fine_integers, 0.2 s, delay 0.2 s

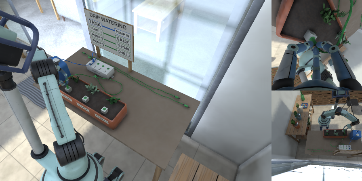R 273 405 955, 11 -55 -83, 15 -82 56, 9, tips 0 -20 147, 9 2 147, -9 3 148. Base. Camera -136 -432 1855, 53 35 -77, 55 -83 0
27265,40498,95461,25437,2346,760,922,0,-1952,14671,862,233,14735,-893,285,14756,0,0,0

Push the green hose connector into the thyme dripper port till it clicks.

27100,40580,94543,25443,2352,754,0,0,-1949,14673,588,477,14531,-560,427,14545,17,25,0
